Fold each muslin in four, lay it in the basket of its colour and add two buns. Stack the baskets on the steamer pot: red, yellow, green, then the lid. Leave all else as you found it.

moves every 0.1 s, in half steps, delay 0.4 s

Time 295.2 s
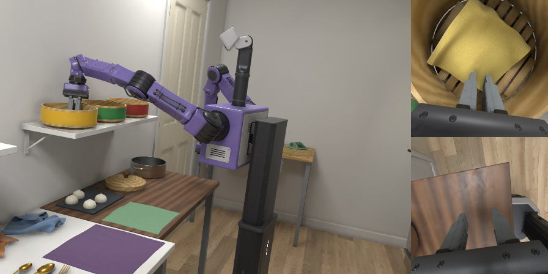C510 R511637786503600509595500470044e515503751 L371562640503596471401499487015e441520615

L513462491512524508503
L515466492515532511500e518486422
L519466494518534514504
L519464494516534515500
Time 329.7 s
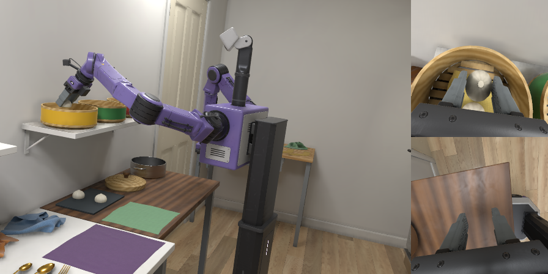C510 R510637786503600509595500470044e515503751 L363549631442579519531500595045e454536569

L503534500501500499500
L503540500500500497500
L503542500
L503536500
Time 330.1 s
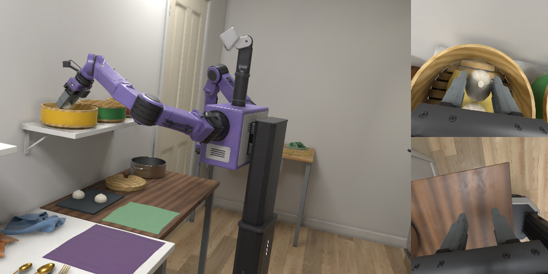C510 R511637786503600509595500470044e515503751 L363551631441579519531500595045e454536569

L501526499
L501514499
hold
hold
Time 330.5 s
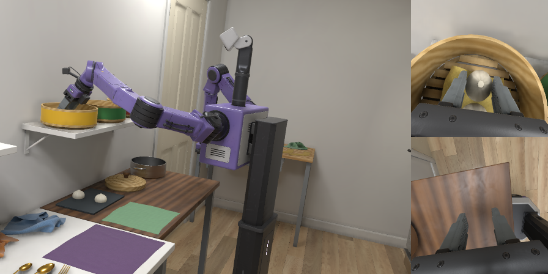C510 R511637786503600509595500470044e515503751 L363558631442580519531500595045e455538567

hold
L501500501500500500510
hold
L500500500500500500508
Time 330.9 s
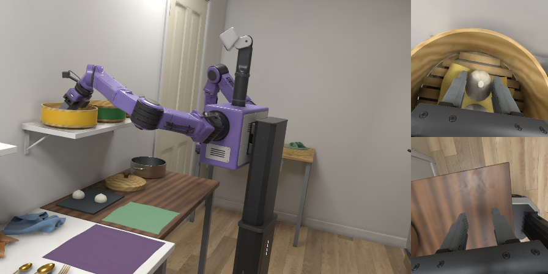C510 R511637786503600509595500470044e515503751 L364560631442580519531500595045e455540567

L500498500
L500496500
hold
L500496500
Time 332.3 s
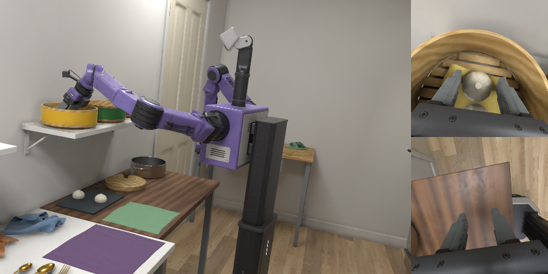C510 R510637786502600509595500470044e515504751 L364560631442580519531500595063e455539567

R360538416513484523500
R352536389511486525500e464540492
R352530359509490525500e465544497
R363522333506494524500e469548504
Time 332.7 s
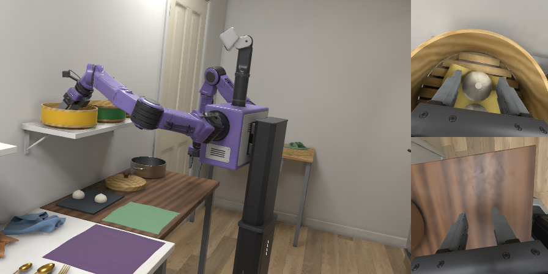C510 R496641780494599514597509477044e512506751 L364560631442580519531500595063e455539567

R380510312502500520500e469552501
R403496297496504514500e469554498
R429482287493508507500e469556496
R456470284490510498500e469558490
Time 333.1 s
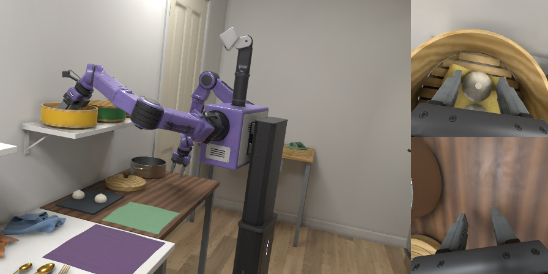C510 R471648760479596519596523486044e506513748 L363560631442580519531500595063e455539567

R480456289486512491500e471558489
R499444302482512483500e475556487
R514436324481510479500e478552487
R524432347481508476500e482548489
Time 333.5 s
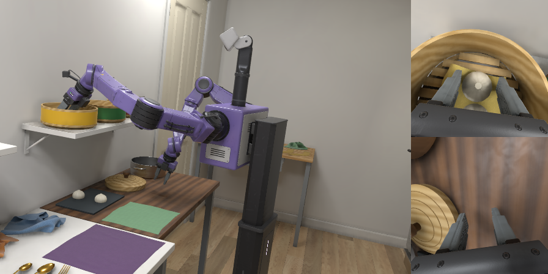C510 R455647725473594519594530483044e500522747 L363560631442580519531500595063e455539567

R530430371481504476500e486540491 L501498501
R528434397483502478500e490534495
R524444422485500481500e492528494
R517458447489500485500e495520497
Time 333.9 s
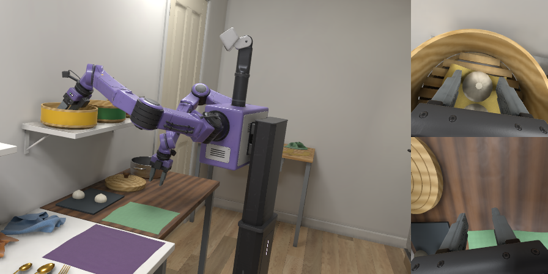C510 R456636688486598511595517473044e494534744 L363560631442580519531500595063e455539567

R510476469492500491500
hold
hold
hold
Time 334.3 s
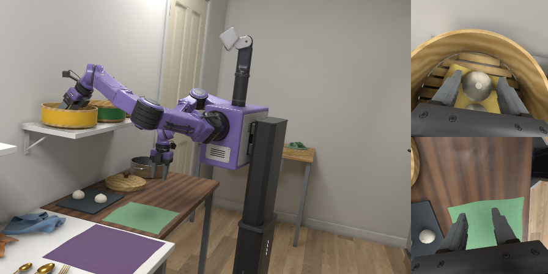C510 R460626674497600503596504472044e493538743 L364560631442580519531500595063e455540567

L504486499
L509472498
L516450497
R501498501 L522436494
L530430495
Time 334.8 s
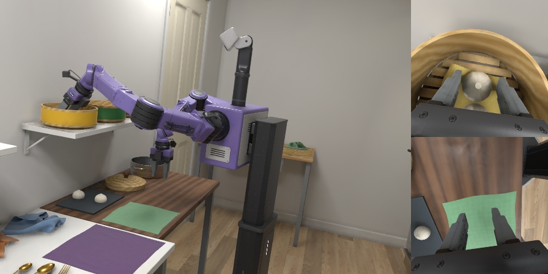C510 R461624671500600500596500471044e493539743 L364560631442580519531500595063e455539567

L540434496499498499500
L551448497500490492500
L561460499504482486500
R500500500 L569476502505474479500e503486503
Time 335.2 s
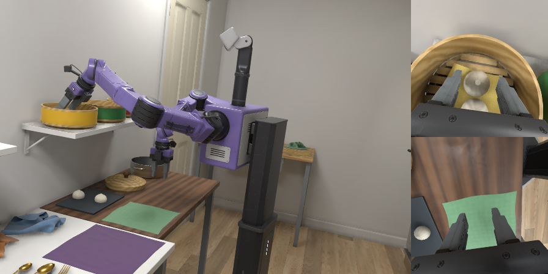C510 R461624671500600500596500471044e493539743 L366553630442580519531500595063e456538567

L578488506506470476497e501492501
L583498506506466473500e504488502
L589500506506466473500e507486499
L592502506506466473500
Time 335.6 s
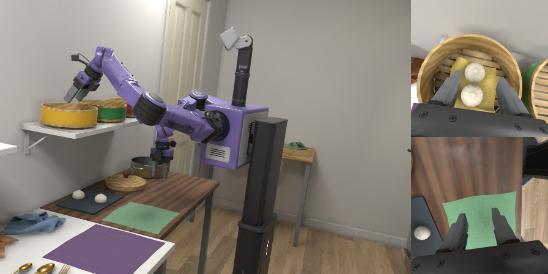C510 R461624671500600500596500471044e493539743 L374543629444581517526498597063e457535566

L593502508506466473500
L593502508506466473500
L593502511506466471497
L593502511506466471500
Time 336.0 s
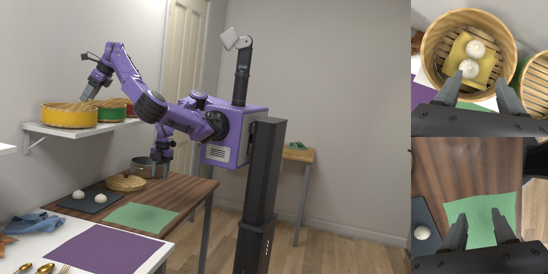C510 R461624671500600500596500471044e493539743 L388541630454588510507492599060e458533566

L593504511506464471500
L587508508506464473500
L582518507506464473496
R500504500 L572540505506464476500e505516488
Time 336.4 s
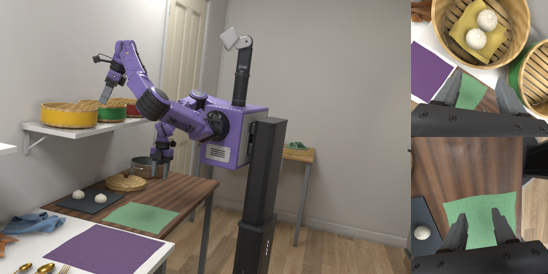C510 R461624671500600500596500471044e493539743 L404541632466594506485488598057e460530565

R500510500 L562564503505464479500e497542484
R500518503 L543594499504462483500
R500520503500500500497 L526614496502462487496
R500522503500500500497 L515626492501464489500
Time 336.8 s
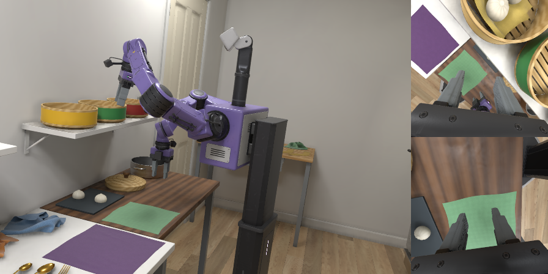C510 R461624671500600500596500471044e493539743 L419542633480598504463489592053e463527564

R500520503 L512630492500466492500
R500520503 L510630493500466492500
R500520503 L510628493499464493495
R501522501 L509628492499464493500
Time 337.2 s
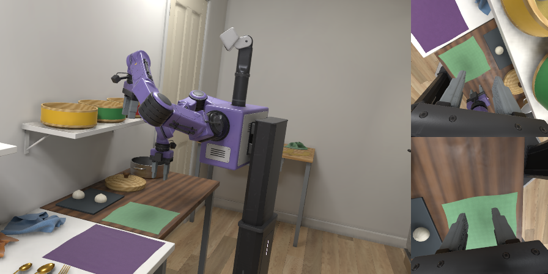C510 R461627671500600500596500471042e492541743 L428557633489599503442491581049e463536561

R500522500 L509628492500466492500
R500522500 L510628491500466492500
R499520499e496520496 L513626488502466493497
R499522499 L515620481499470496500
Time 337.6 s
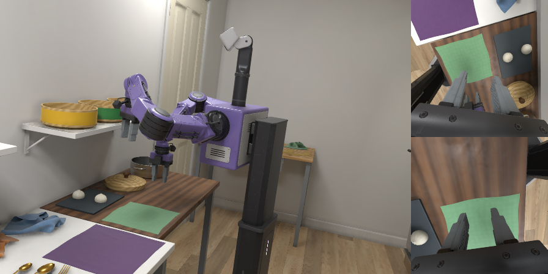C510 R461630672500600500596500471041e492542742 L430580632494600501426495567044e465547557

R497524497 L520612474500478497500
R496528496 L524604467500484500500
R496528493 L525598462500486500500
R496530490 L528594459500488500500
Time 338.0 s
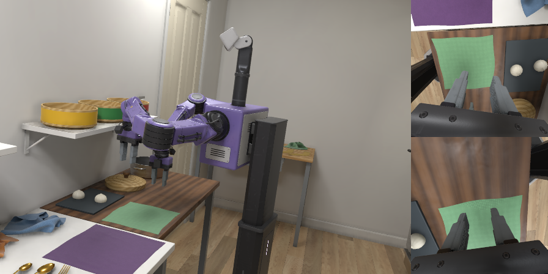C510 R460634672500600500596500472041e492544742 L431602631499600500413499550041e468554555

R496528490 L528594456500488500500
R495530491 L529594458500488500500
R496530493 L528594459500488500500
R496534493e498530489 L523586466500490500500e550532493
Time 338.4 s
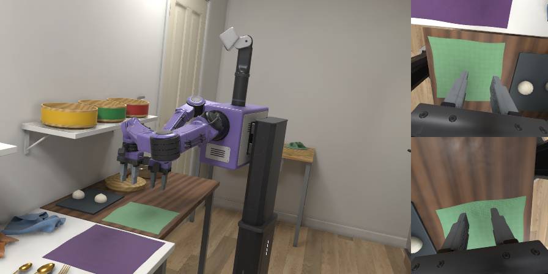C510 R460639671500600500596500472041e491549740 L435624624500600500407500538041e478565551

R496538493 L518578473499492501500e537526496
R497546494 L511570482
R497548497 L505564490
R499546499 L502552496
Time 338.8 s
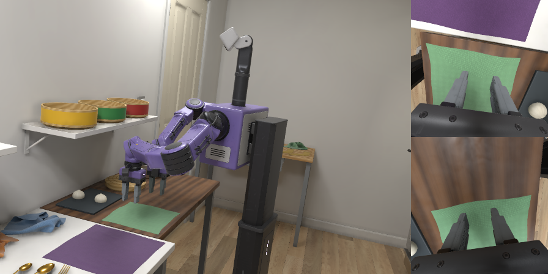C510 R459645669500600500596500472041e490552737 L440640617501600501405501531041e488572549

R500538500 L500538497
L500520500
hold
hold
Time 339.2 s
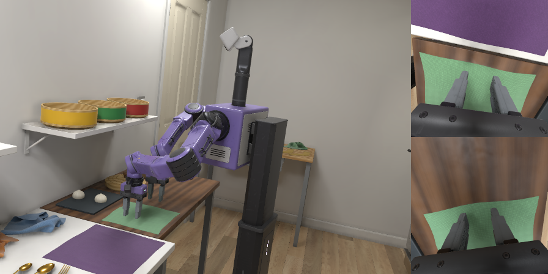C510 R458652668500600500596500472041e490557735 L442651614500600500404500528041e490574549

R500500500 L500500500
hold
R500502500
R500504500 L501502501
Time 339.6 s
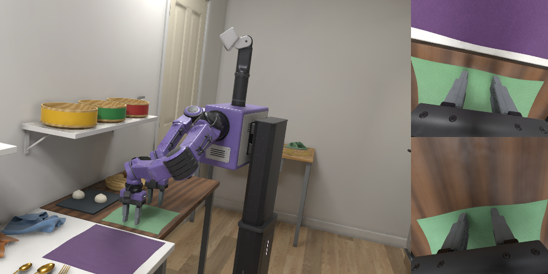C510 R458656668500600500596500471041e490560734 L442657614500600500404500528041e488573549

R500506500 L501504501
R500508500 L501508501e503508500
R499512501 L500512500e501508501
R499514501 L500514500
R499514501 L499514501
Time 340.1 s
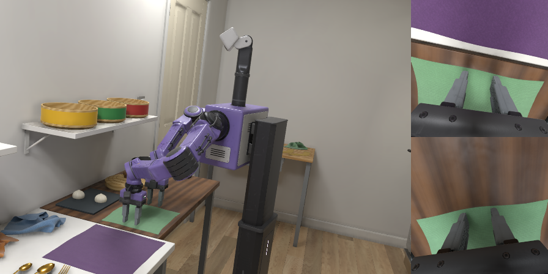C510 R458657668500600500596500471041e490560734 L442657614500600500404500528041e488574549

R500512500 L499512501
R500510500 L500508500
L500504500
R500502500500500500497 L500504500501500499497
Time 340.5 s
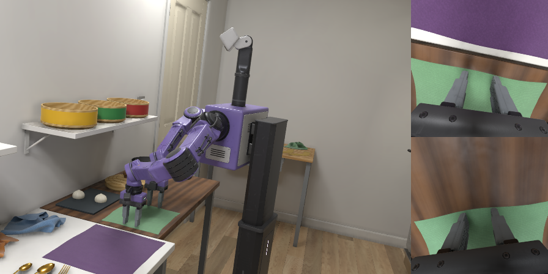C510 R458659668500600500596500472041e490561733 L442659614500600500404500528041e488575550

hold
hold
L500504500500500500500
hold
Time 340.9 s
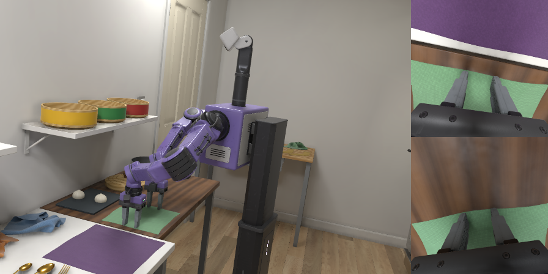C510 R458660668500600500596500471041e490562733 L442660614500600500404500528041e487574550

hold
R499502501500500500503 L501504499500500500503
hold
R499502501500500500497 L501504499500500500497
hold
R499502501500500500490 L500504500500500500493
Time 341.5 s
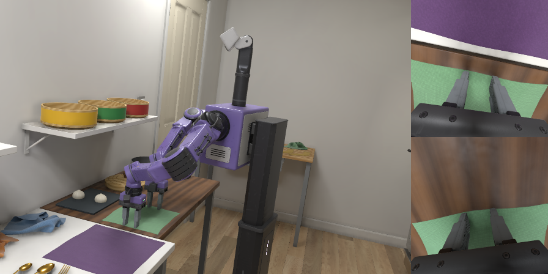C510 R458660668500600500596500472038e490562733 L442660614500600500404500528038e487574550

hold
R499502501500500500494 L500504500501500499493
hold
hold
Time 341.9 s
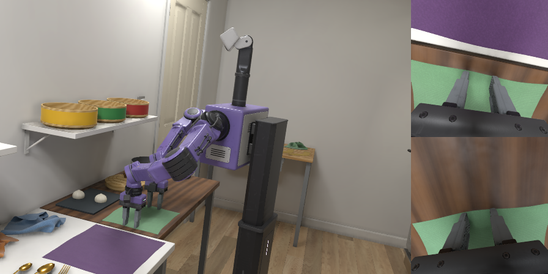C510 R458660668500600500596500472038e490562733 L442660614500600500404500528038e487574550

L500504500500500500500
R499504501500500500493 L500504500500500500493
hold
hold
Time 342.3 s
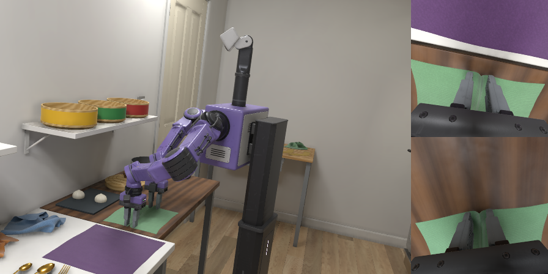C510 R458660668500600500596500472025e490562733 L442660614500600501404500528025e487574550

R499502501500500500493 L500504500500500500494
hold
hold
hold
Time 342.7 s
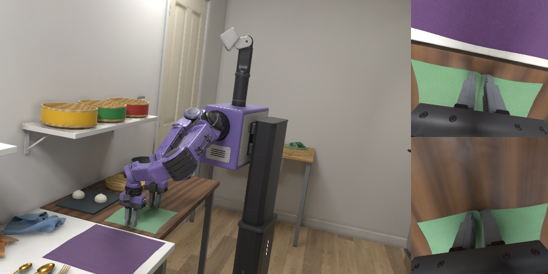C510 R458660668500600500596500472018e490562733 L442660614500600500404500528018e487574550

R500504500501500499496 L500504500500500500495
hold
hold
R499502501
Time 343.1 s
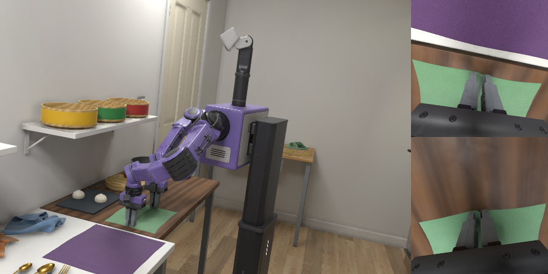C510 R458660668500600500596500472012e490562733 L442660614500600500404500528012e487574550

R499502501500500500495 L500504500501500499495
hold
hold
hold
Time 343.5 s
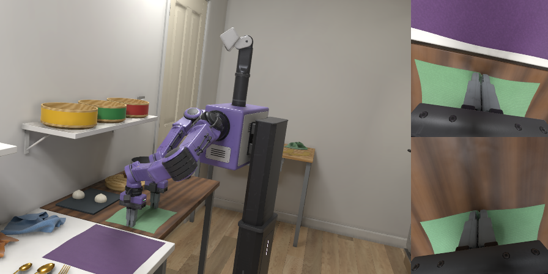C510 R458660668500600500596500472006e490562732 L442660614500600500404500528006e487574550

hold
L501502499
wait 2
L500502500
hold
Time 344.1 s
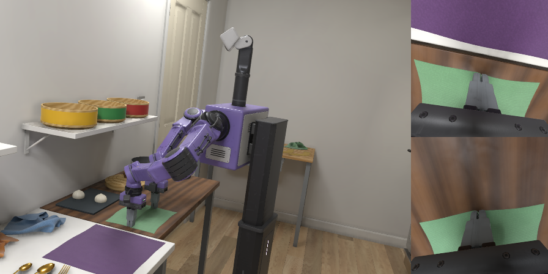C510 R458660668500600500596500472002e490562732 L442660614500600501404500528002e487574550

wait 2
R497492503e501502507 L499492501
R496480504 L497480503
R494462505 L495464507e501496499
R494450508 L494450508e503494497
R494442508 L494442511e499492499
